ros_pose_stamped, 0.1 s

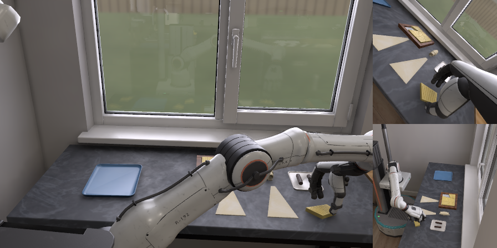R 502 -574 52, 0 0 -100, 94 34 0, 61, tips 22 25 177, 34 108 178, 9 108 178, -14 57 94, -31 56 85. Base. Camera -429 -220 696, 91 10 -39, 12 -99 1
pose: {position: {x: 0.5025, y: -0.5739, z: 0.0518}, orientation: {x: 0.576, y: 0.818, z: -0.001, w: 0.002}}
gripper: {position: 0.0612}
thumb: {thumb_x: 0.0215, thumb_y: 0.0254, thumb_z: 0.1770}
index: {index_x: 0.0341, index_y: 0.1079, index_z: 0.1783}
middle: {middle_x: 0.0094, middle_y: 0.1078, middle_z: 0.1783}
ring: {ring_x: -0.0137, ring_y: 0.0568, ring_z: 0.0938}
little: {little_x: -0.0305, little_y: 0.0558, little_z: 0.0845}
base: {forward: 0.0000, left: 0.0000, turn_left: 0.000}

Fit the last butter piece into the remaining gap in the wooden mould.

pose: {position: {x: 0.5019, y: -0.5741, z: 0.0467}, orientation: {x: 0.576, y: 0.818, z: -0.001, w: 0.002}}
gripper: {position: 0.0616}
thumb: {thumb_x: 0.0214, thumb_y: 0.0255, thumb_z: 0.1770}
index: {index_x: 0.0340, index_y: 0.1072, index_z: 0.1783}
little: {little_x: -0.0303, little_y: 0.0558, little_z: 0.0847}
